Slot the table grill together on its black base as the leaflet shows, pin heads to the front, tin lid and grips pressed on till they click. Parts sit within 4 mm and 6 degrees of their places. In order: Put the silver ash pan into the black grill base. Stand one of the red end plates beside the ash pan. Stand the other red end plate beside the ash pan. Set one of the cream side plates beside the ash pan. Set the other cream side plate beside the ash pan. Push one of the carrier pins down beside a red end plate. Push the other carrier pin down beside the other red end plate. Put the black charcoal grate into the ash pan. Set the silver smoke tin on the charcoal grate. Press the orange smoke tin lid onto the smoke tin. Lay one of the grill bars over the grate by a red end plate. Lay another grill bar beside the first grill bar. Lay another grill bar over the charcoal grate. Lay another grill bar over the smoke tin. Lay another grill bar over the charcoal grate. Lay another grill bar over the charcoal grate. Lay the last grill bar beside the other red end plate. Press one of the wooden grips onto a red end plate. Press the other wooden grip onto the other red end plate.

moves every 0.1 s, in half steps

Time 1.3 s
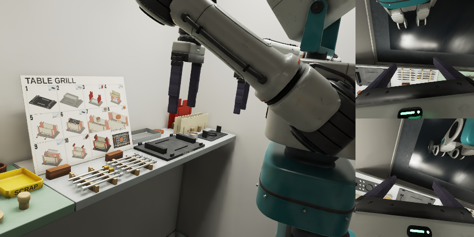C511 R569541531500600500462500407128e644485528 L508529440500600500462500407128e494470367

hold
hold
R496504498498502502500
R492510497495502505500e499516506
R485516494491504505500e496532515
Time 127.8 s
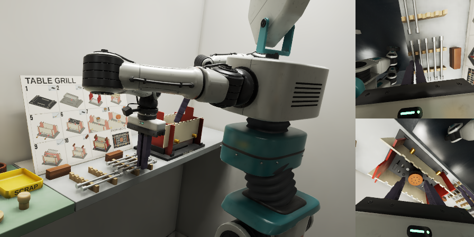C511 R509560549470595502493500400066e595488583 L481590477500600501417499556007e462508405

R570430528499500494500
R579438535499500490500
R581452539499500488500
R566472533499500490500e555488508
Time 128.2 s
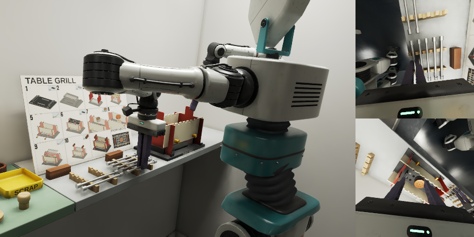C511 R525547556475597502493500400066e610484586 L481590477500600501417499556007e462508405

R545490525501500492500e537492504
R522498514 L500500500
hold
R500500500
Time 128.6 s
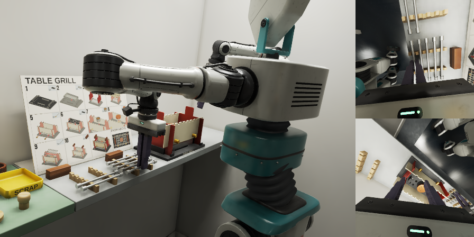C511 R531545559478598502493500400066e615483587 L481590477500600501417499556007e462508405

hold
hold
R513502511500500498500 L500486500
R529502523499500494500 L500472502
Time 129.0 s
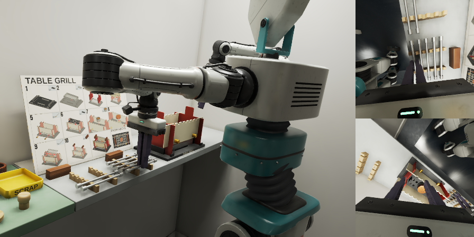C511 R533546561480598502493501400066e615483587 L481588477500600501417499556007e462508405

R551506540499500490500 L508458513500508500500
R569508556499500488500 L515450524498518500500
R577512570498500486500e561514505 L521436540498528500500
R577516574498502484500e555512502 L526424551500534500500
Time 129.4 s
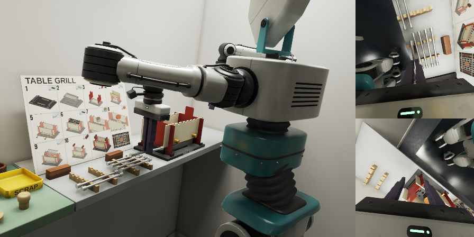C511 R547548574489599501493500400066e627486588 L484576483499600500427499568007e460504411

R573516574500502482500e544514501 L531422555500536500500e484454568
R568516569500500482500e534514502 L531426557500538500500e492448571
R552512552501500488500 L531430559500538500500
R534508534501500492500 L529434561500538498500
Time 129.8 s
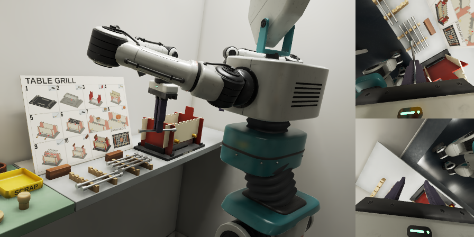C511 R560551587499600500493500400066e635489589 L491560496499600500449499586007e458493427

R516504516 L530442565500536498500
L530448569500536500500
L533454573500538500500
L533462575502538500500
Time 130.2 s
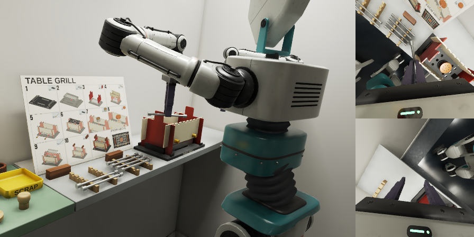C511 R561551588500600500493500400066e636490589 L498549511500600499476501597007e459486445

L531472579502536500500e523478580
L532480581502536500500e527482579
L532488583502538500500e530492581
L532498585502538500500e532500581
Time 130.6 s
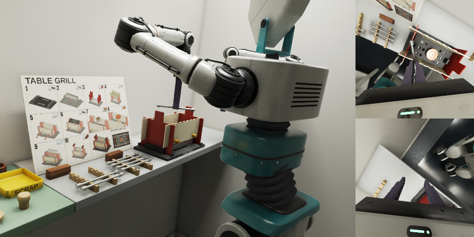C511 R561551588500600501493501400066e636490589 L505545529500600499504501600007e465483463

L530508587502538500500e536506580
L528516587502536502500e539512576
R500500500 L528524587502536502500e543518574
L526530588502538500500e545524571
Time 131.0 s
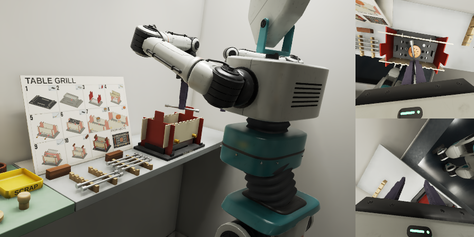C511 R561551588500600501493501400066e636490589 L512549548500600499532501595007e474485481

L524534588502538500500e548526567
L524534582502534500500
L517526562502526502500
L511518541504516502500
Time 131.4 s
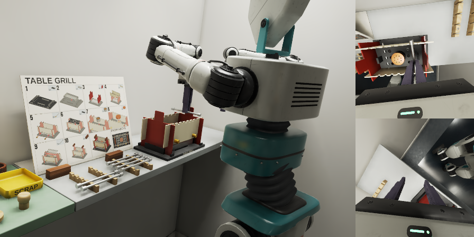C511 R561551588500600501493501400066e636490589 L516555563500600499553501585007e485491495

L502510520
L499504508502502500500
hold
hold
hold
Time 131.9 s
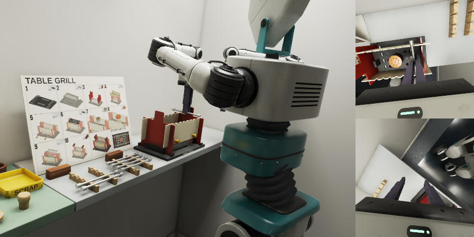C511 R561551588500600501493501400066e636490589 L517556565500600500555500584007e487492496

hold
hold
L500508500
L500514500498502500500
L500516500
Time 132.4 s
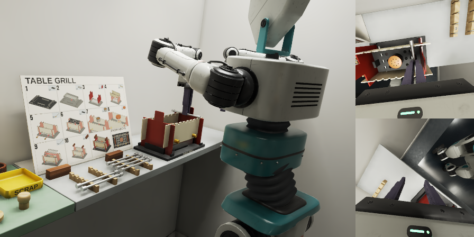C511 R561551588500600500493501400066e636490589 L516558565500600500555500583007e487493496

L500516500
L500516500
L500512500
L500506500
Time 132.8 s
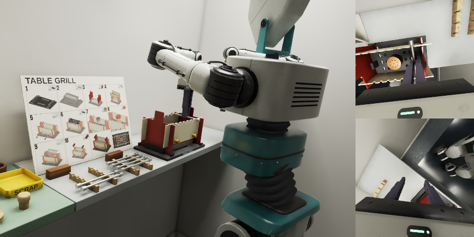C511 R561551588500600500493501400066e636490589 L516561565500600500555501583007e487495497

hold
hold
L500500500500500498510
L500500500500500498507
hold
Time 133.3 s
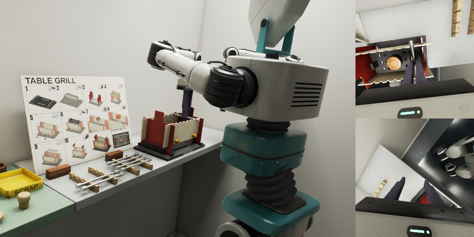C511 R561551588500600500493501400066e636490589 L516561565500600500555500583016e486495497

hold
L500496500
L500484500
L500468498
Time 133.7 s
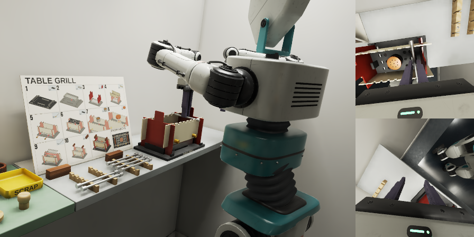C511 R561551588500600500493501400066e636490589 L516560565501600500555500583014e486494497

L496454484500492502500e494468485
L490448467500482502500
L484452446500474500500
L480460430500466498500
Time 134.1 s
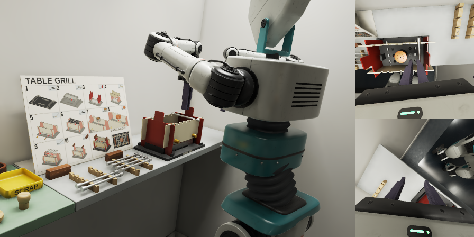C511 R561551588500600500493500400066e636490589 L515549558500600500545500589014e482488491

L479470422500462498500
L477478422498462500500e456476435
L477486422498462500500
L475494420498462500500
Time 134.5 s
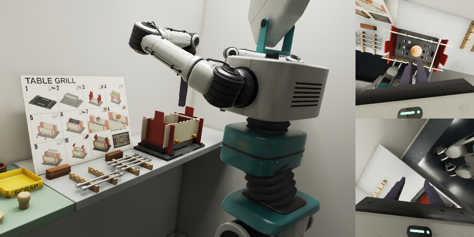C511 R561551588500600500493500400066e636490589 L510544542500600501518499598014e472483476

L472504417498462498500
L470512417498462498500
L466522417498462500500e467504421
L464532416496462500500e470508417
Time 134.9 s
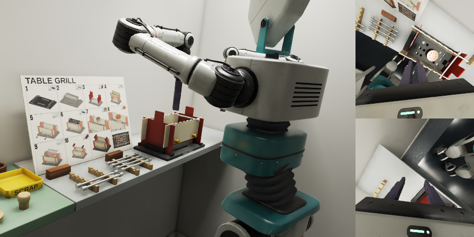C511 R561551588500600500493500400066e636490589 L503546524500600501489499599014e463484459

L462538418498462498500e472520415
L461542420498464500500e476526416
L461544424498464500500e482528417
L462546430498462500500e487532419
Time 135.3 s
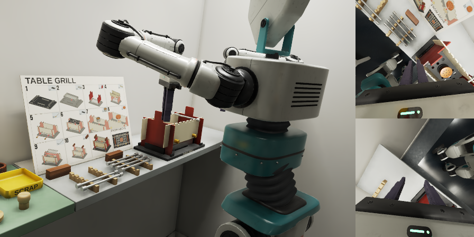C511 R561551588500600500493500400066e636490589 L495555506500600501462499592014e458489440

L460548434498462500500e493532422
L458552436498462500500
L459556438498464500500
L459560440498464500500
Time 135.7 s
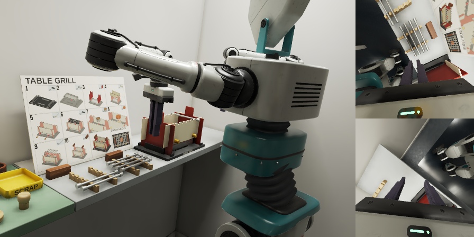C511 R561551588500600500493500400066e636490589 L486567492500600500437500578014e458497422

L457560445500462500500
L460558448500464500500
L469546459498474500500
L479530474498484502500
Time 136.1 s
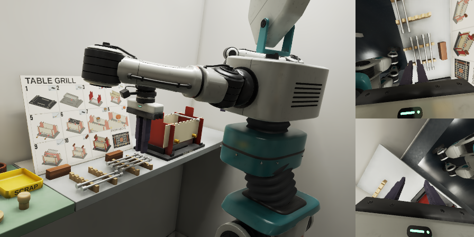C511 R561551588500600500493500400066e636490589 L478579481501600500420501560014e461505408

L488516487500490502500
hold
hold
L500500500
hold
